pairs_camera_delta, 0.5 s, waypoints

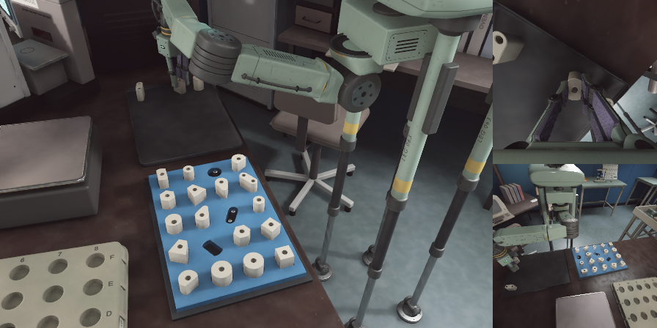R -207 -259 1278, 1 77 64, 67 -48 57, 20. Base. Camera 659, 0 -77 -64

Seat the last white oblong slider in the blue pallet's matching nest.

position x=+3 y=-30 z=-45 rotation rx=+0.0 ry=-0.3 rz=+0.2 grip=-10 | base forward=+0 left=+0 turn_left=+0.0
